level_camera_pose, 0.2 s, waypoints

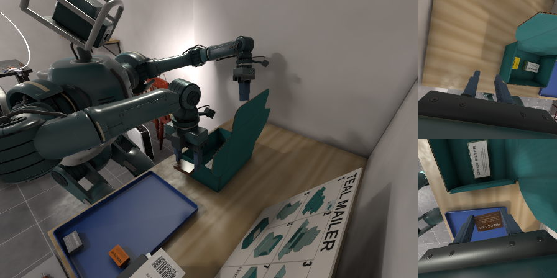R -56 380 435, 0 100 0, 84 0 -54, 57. L 157 326 792, 7 94 -33, -61 -22 -76, 34. Base. Camera 512, 1 56 83, 100 -1 0
R486595359500600500584500446057 L539582448507594467439478424034 B500500500

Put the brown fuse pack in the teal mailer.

R496595371501600500583499444047 L539582448507594468439478424034
